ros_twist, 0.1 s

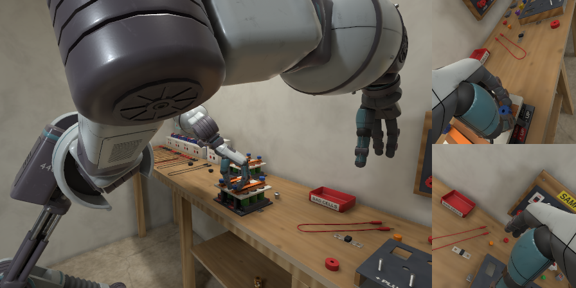R 583 -636 312, 0 0 -100, 100 0 0, 119, tips 21 -14 152, 30 130 154, 6 130 155. L 544 -186 112, 1 1 -100, -68 74 0, 14, tips 27 -40 153, 33 -76 155, 8 -73 154. Base. Camera -54 -834 464, 60 77 -20, 78 -62 -3

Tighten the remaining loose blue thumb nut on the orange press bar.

right_twist: {linear: {x: 0.000, y: 0.000, z: 0.000}, angular: {x: 0.00, y: 0.00, z: 0.00}}
right_gripper: {position: 0.119}
right_thumb: {thumb_x: 0.000, thumb_y: 0.000, thumb_z: 0.000}
right_index: {index_x: 0.000, index_y: 0.000, index_z: 0.000}
right_middle: {middle_x: 0.000, middle_y: 0.000, middle_z: 0.000}
left_twist: {linear: {x: -0.006, y: -0.001, z: 0.000}, angular: {x: -0.03, y: 0.00, z: -1.26}}
left_gripper: {position: 0.000}
left_thumb: {thumb_x: 0.000, thumb_y: 0.000, thumb_z: 0.000}
left_index: {index_x: 0.000, index_y: 0.000, index_z: 0.000}
left_middle: {middle_x: 0.000, middle_y: 0.000, middle_z: 0.000}
cmd_vel: {linear: {x: 0.000, y: 0.000}, angular: {z: 0.00}}
